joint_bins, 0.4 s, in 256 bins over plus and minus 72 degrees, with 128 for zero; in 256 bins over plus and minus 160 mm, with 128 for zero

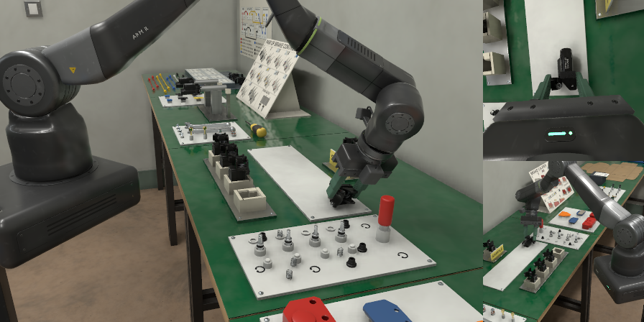R joints 59 68 52 25 78 -114, 394 -493 35, 21 45 -87, 74 -66 -16, 47. Torso joints 502. Base. Camera -393 -738 406, 79 50 -35, 54 -84 0

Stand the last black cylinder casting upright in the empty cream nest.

126 123 130 121 140 160 84 128 128 128 128
